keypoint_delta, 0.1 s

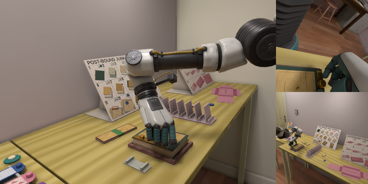R 54 279 471, 0 100 0, 37 0 -93, 13, tips 17 27 107, 17 67 108, 6 43 74, -10 40 66, -21 39 59. Base. Camera 1092, -1 25 97, 100 5 0

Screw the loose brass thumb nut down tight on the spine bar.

R500500500501500495498500503t500503500i501497500m500500500r500500500l500500499 B500500500
